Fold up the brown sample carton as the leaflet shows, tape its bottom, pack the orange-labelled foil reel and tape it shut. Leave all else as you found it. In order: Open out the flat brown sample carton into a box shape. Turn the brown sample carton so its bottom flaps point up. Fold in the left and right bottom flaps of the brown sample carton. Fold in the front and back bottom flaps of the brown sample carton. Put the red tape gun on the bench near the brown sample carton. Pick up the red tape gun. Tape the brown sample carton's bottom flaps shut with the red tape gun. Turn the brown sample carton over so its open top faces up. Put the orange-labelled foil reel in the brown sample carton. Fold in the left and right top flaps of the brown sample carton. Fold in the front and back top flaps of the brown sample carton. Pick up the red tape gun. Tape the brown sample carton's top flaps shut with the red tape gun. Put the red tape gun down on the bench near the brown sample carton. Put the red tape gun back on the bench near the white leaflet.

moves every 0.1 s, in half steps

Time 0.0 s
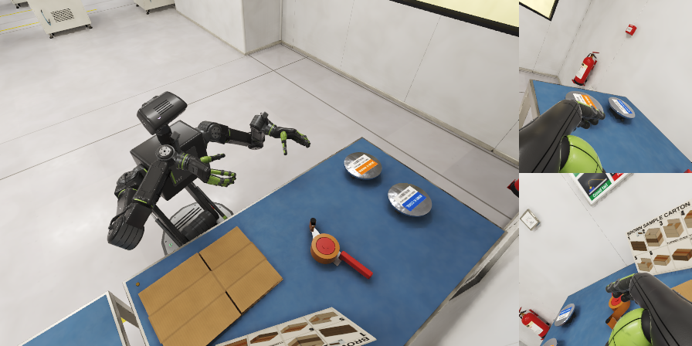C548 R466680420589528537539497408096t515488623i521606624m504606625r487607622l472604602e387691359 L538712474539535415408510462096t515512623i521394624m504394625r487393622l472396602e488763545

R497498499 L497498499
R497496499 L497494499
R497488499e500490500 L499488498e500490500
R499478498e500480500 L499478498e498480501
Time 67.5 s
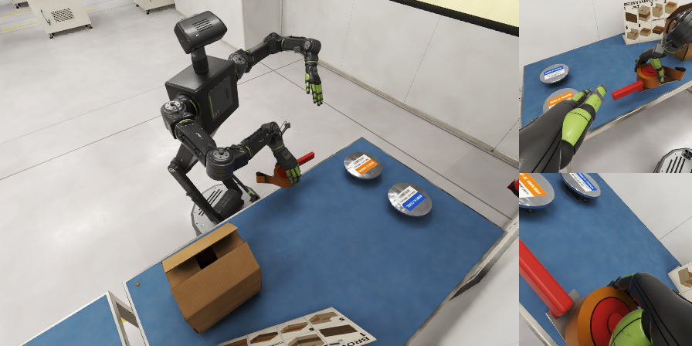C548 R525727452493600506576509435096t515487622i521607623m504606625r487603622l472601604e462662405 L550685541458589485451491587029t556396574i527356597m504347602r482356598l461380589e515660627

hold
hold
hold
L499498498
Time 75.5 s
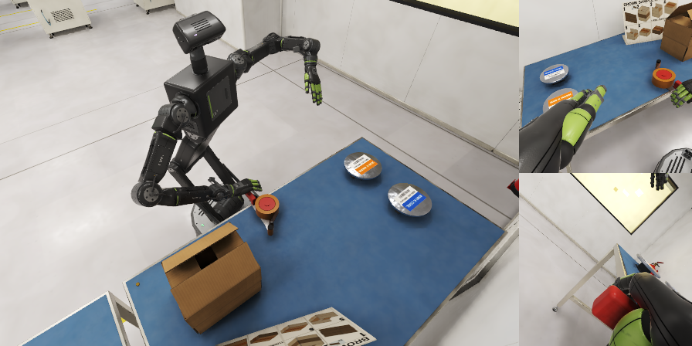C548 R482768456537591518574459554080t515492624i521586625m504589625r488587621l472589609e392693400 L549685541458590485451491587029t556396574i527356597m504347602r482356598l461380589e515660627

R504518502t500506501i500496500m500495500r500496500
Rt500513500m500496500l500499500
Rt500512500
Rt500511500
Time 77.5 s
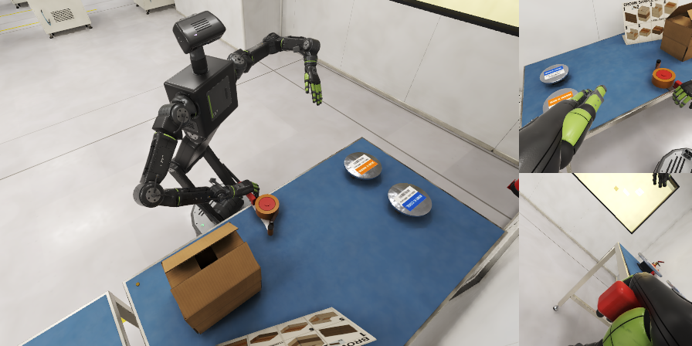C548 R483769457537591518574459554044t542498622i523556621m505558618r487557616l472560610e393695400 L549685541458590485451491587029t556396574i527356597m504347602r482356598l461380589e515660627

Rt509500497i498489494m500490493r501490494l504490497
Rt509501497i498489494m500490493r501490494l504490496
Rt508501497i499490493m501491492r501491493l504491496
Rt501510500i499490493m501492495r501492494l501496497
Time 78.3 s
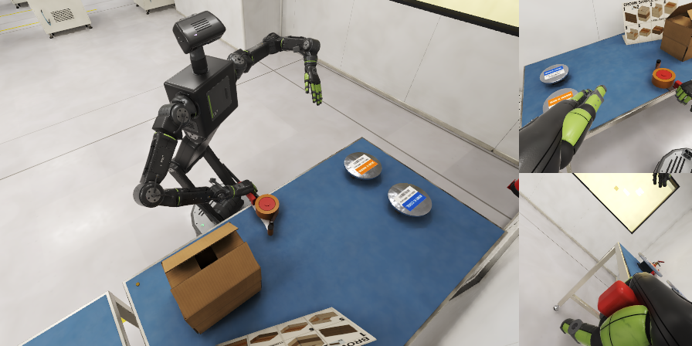C548 R483769457537591518574459554000t558523619i519532605m505536600r490534598l480538599e393695400 L549685541458590485451491587029t556396574i527356597m504347602r482356598l461380589e515660627

R500500500t495531491i500499496m500494491r501494491l504493493
Rt493528487i500499496m500495490r501494491l504493493
Rt492526484i500499496m500495490r501495491l503496494
R500498500502502499500t491524483i500499496m500497492r500495491l503497495
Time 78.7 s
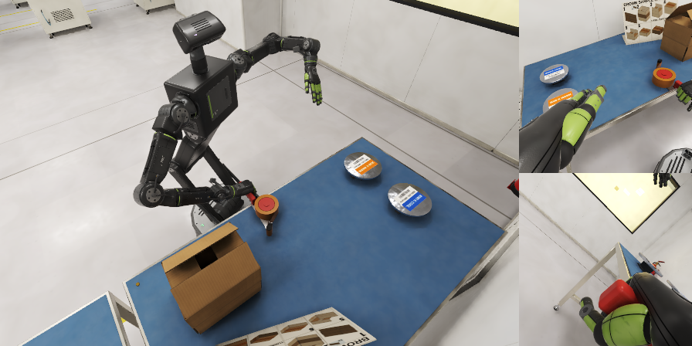C548 R483769457537591518574460554000t552554607i519531599m505529588r492527587l482529591e393695400 L549685541458590485451491587029t556396574i527356597m504347602r482356598l461380589e515660627

Rt491521482i500499496m500499494r500497492l503499496
Rt492519484i500499496m500501496r500498493l503500496
Ri500499496m500501496r500500495l503500497
Ri500500496m500501496r500500495l503500497
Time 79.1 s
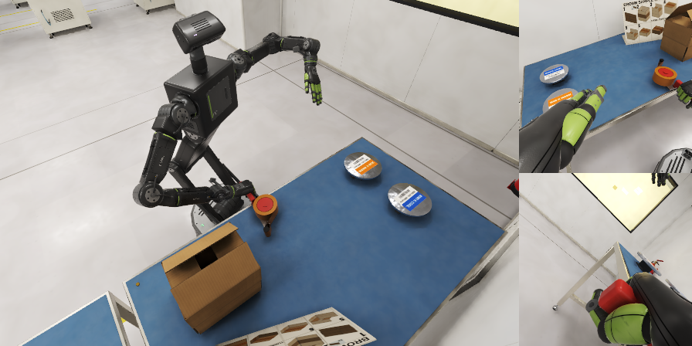C548 R483769457537591518574459553000t545565596i519529594m505528581r492525579l482527585e393695401 L549685541458590485451491587029t556396574i527356597m504347602r482356598l461380589e515660627

R501496502t496512491i500500496m500501496r500500496l502500497
R512474505503504495500i500500497m500502497r500501496
R529448509509510489500t498512492i500500497m500502497r500501496
R539424511514514485500i500500496m500502497
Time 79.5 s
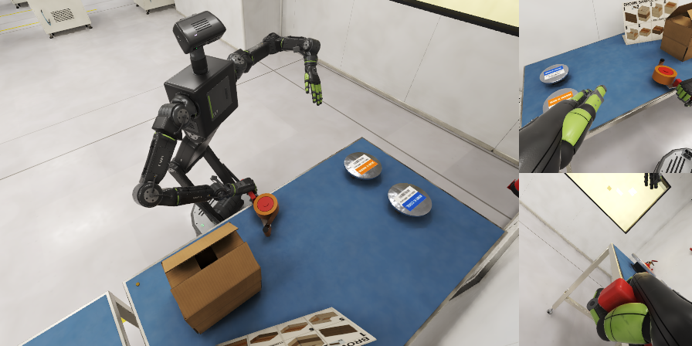C548 R486764458541589520575455549000t543567594i519529590m505530577r492526576l482527583e391697402 L549685541458590485451491587029t556396574i527356597m504347602r482356598l461380589e515660627

R546406507514518482500t499511492m500501496r499500495
R549400505514520482500t499510492i500500496
R549402502515522481500i500501497
R548404497516524478500
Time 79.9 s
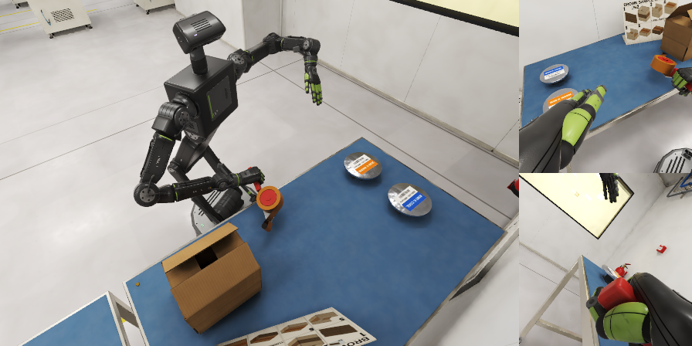C548 R498743459554580525575441530000t545567594i519530585m506531577r492526576l482527583e387703408 L549685541458590485451491587029t556396574i527356597m504347602r482356598l461380589e515660627

R547406493516524478500
R546404489516526478500t501510491i500501496
R545402482516526478500e512560559
R540402476516526478500i500501496e522556558
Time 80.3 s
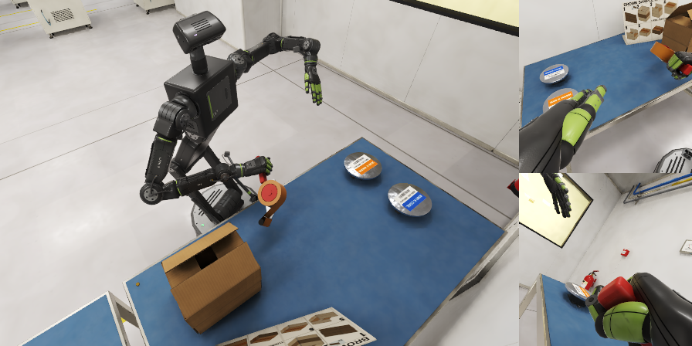C548 R509722456570567524568427506000t548568593i519531581m506531577r492526576l482527583e387716420 L549685541458590485451491587029t556396574i527356597m504347602r482356598l461380589e515660627

R537404473516526478500t499510492i500501496e530558564
R533404468517528480500t499509492i500501496e542558569
R528404465517526480500i500501496
R524404460517526480500
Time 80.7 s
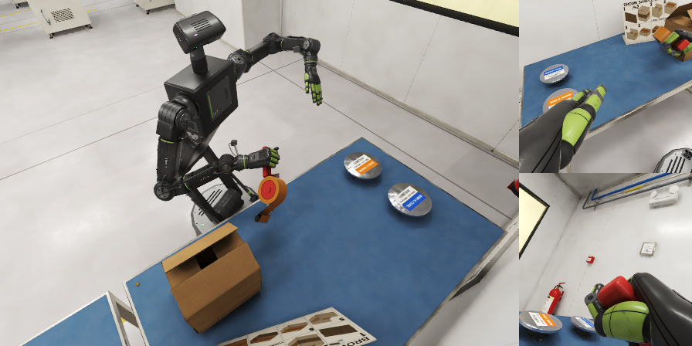C548 R517701449583552519555419481000t549568592i519532577m506530577r492525576l482527583e395728434 L549685541458590485451491587029t556396574i527356597m504347602r482356598l461380589e515660627

R521404457517526480500i500501497
R516404451517526480500t499509492i500501496
R510406448517526480500t500509492
R506410447517526480500t500509491e577510530
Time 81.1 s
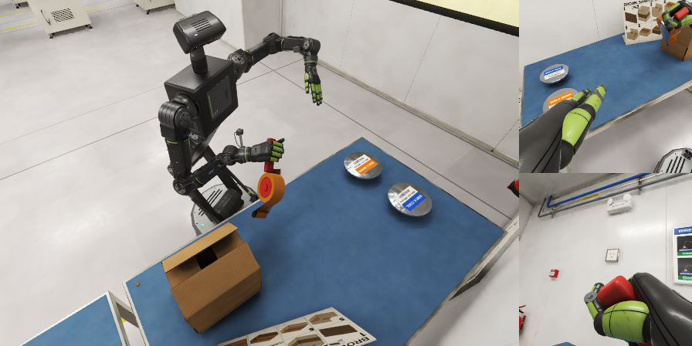C548 R522680438593536508536417458000t551569591i519533576m506530577r492525576l482527583e412735447 L549685541458590485451491587029t556396574i527356597m504347602r482356598l461380589e515660627

R501412443515528481500e572498500
R494410439517528480500e569488482
R490412437517526480500e564482470
R486414435518526481500e561476460
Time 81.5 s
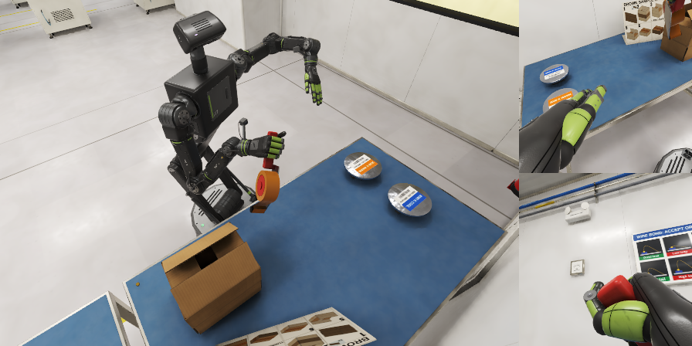C548 R522661424598521494513421441000t552569589i519533576m506530576r492525576l482527583e427733445 L549685541458590485451491587029t556396574i527356597m504347602r482356598l461380589e515660627

R482418434518526481500e557470453
R476422430518528481500e549464444
R469424429518528481500e545460442
R463426428518528481500e551462461
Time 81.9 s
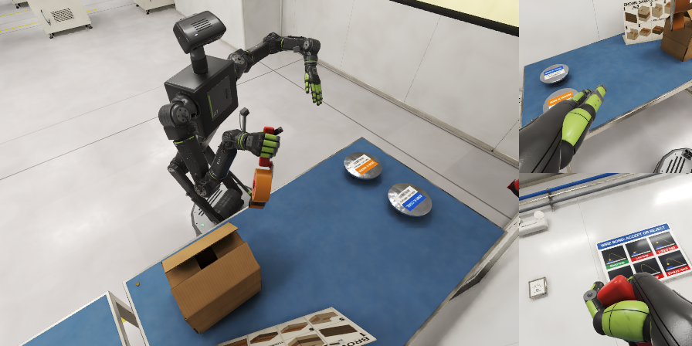C548 R518646410597510479492430429000t552569589i519533576m506530576r492525576l482527583e438726435 L549685541458590485451491587029t556396574i527356597m504347602r482356598l461380589e515660627

R461430428518526481500e552460468
R455436428520526483500e546458465
R449438427521528482500e549456471
R444442430521528482500e544454472
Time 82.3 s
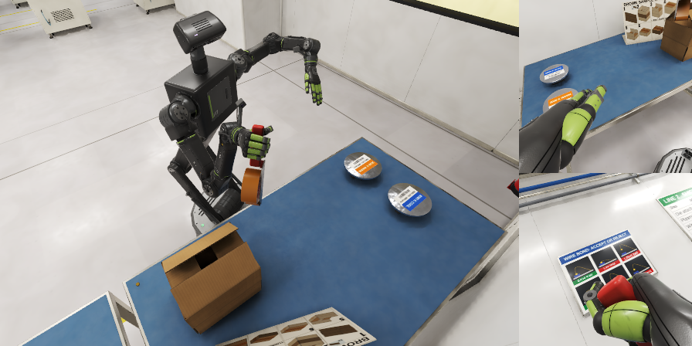C548 R508630391591499458464447423000t552569589i519533575m506530576r492525576l482527582e449717428 L549685541458590485451491587029t556396574i527356597m504347602r482356598l461380589e515660627

R439448428523528480500e532450464
R432452429521530479500e528452465
R429456432523528480500e534452475
R436466442520524483500e532458485
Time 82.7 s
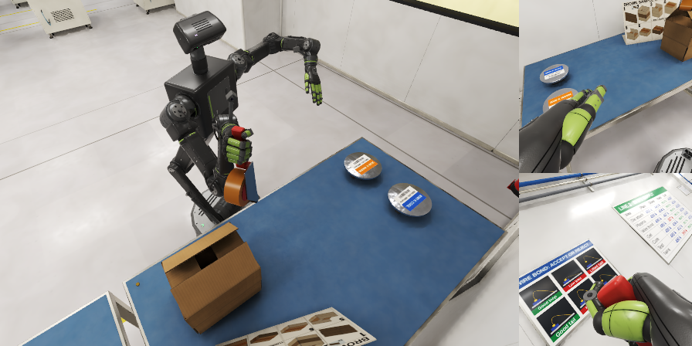C548 R496621377581494442443465425000t552569589i519533575m506530576r492525576l482527582e456706422 L549685541458590485451491587029t556396574i527356597m504347602r482356598l461380589e515660627

R449474457515520487500e522466489
R470486475509512492500
hold
hold
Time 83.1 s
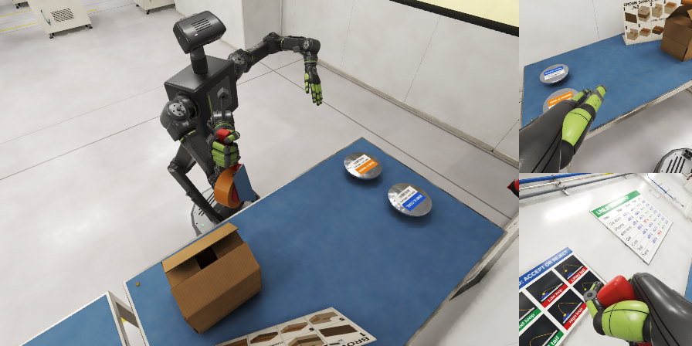C548 R487616369573493432433478429000t552569589i519533575m506530576r492526576l482527582e459702420 L549685541458590485451491587029t556396574i527356597m504347602r482356598l461380589e515660627

R497496503
Rt496508494i500502497m500502497r500502498l499504501
R497496500501500502500i500501497r500501496l501500497
Rl501499496
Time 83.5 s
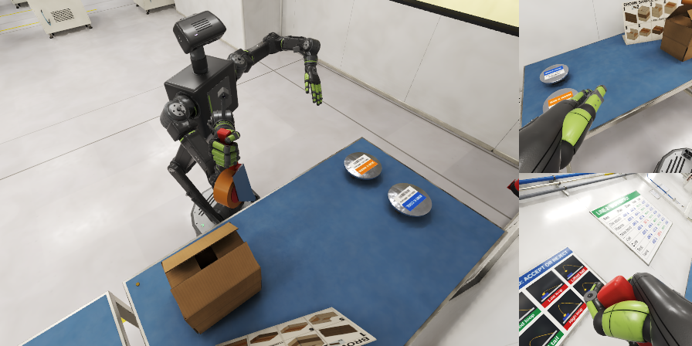C548 R487616369573493432432478430000t551569590i519533576m506531576r492526576l481528583e459702420 L549685541458590485451491587029t556396574i527356597m504347602r482356598l461380589e515660627

R497498500m500501496l502498494
Rt498508493
Rl501500496
Rt499509492l501500497
hold
